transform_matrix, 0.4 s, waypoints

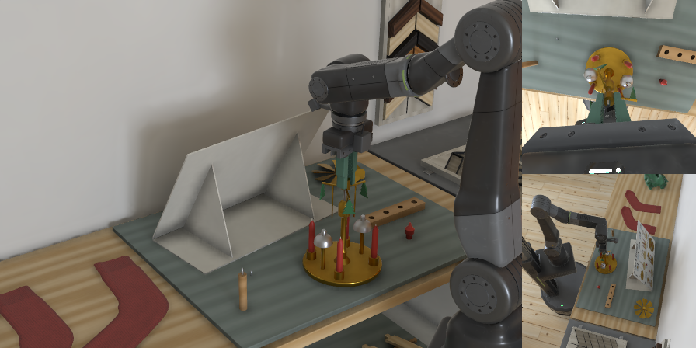R 403 -169 1037, 0 0 -100, -25 -97 0, 16. Camera -128 1289 1806, 40 -80 -44, -90 -44 -1
matrix: 0.969 -0.248 0.001 0.403 -0.248 -0.969 0.004 -0.169 0.000 -0.004 -1.000 1.037; gripper: 0.016

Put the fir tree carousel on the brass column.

matrix: 0.969 -0.248 0.000 0.403 -0.248 -0.969 0.004 -0.169 -0.001 -0.004 -1.000 1.026; gripper: 0.000
